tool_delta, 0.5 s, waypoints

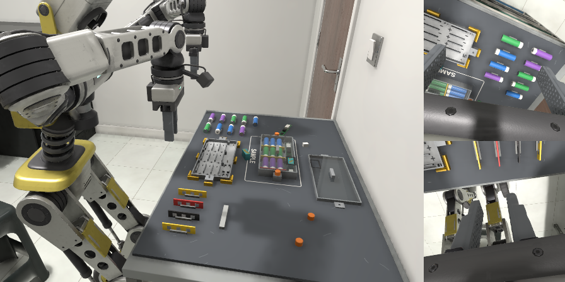R -90 307 646, 0 100 0, -9 0 -100, 30. L -54 262 1031, 0 100 0, 0 0 100, 110. Base. Camera 516, 1 45 89, 100 -1 0

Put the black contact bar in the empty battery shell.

R527562631500500510500 L500500500 B500500500
